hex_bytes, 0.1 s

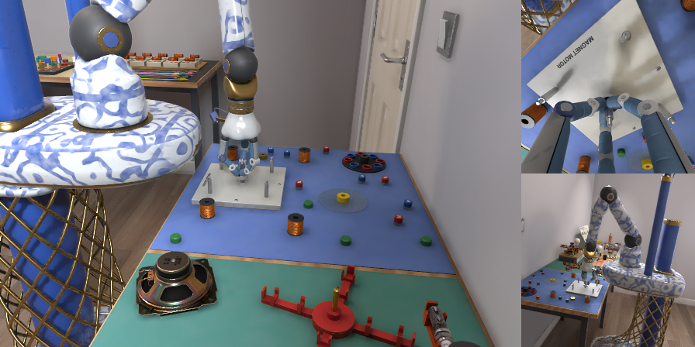R -41 426 896, 0 100 -1, 95 0 31, 5, tips 0 -12 144, 10 1 142, -10 0 141. Base. Camera 471, 1 44 90, 100 -1 0

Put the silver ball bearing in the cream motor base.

8047FD82E808804800FFF8008127F37EB7F27F78127FB7F4800800800
